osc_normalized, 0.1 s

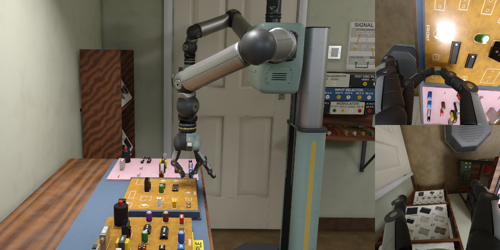R 389 -394 1024, 0 0 -100, 0 100 0, 126, tips 0 -75 145, 23 74 147, 0 74 147, -23 74 147. L 402 376 829, 0 -1 -100, 100 1 0, 8, tips 0 13 144, 23 -89 140, 0 -12 146, -23 -80 144. Base. Camera 409 1599 1237, -1 -98 -19, -100 0 1

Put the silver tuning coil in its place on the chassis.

[0.000, 0.000, 0.000, 0.000, 0.000, 0.000, -1.00, 0.000, 0.000, 0.000, 0.000, 0.000, 0.000, 0.000, 0.000, 0.000, 0.000, 0.000, 0.000, -0.007, 0.025, -0.029, 0.000, 0.000, 0.000, 1.00, 0.000, 0.000, 0.000, 0.000, 0.000, 0.000, 0.000, 0.000, 0.000, 0.000, 0.000, 0.000, 0.000, 0.000, 0.000]
